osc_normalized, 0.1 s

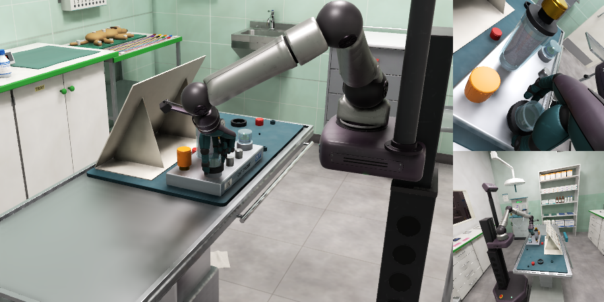R 403 259 84, 0 0 -100, -6 -100 0, 61, tips 15 8 124, 24 84 126, 6 84 126, -10 41 63, -22 40 56. Base. Camera -77 1448 635, 32 -87 -37, -94 -35 0

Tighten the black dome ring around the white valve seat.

[0.003, 0.001, 0.003, -0.006, -0.001, 0.301, -0.25, 0.000, 0.000, 0.000, 0.000, 0.000, 0.000, 0.000, 0.000, 0.000, 0.000, 0.000, 0.000, -0.001, 0.001, 0.007, 0.000, 0.000, 0.000]
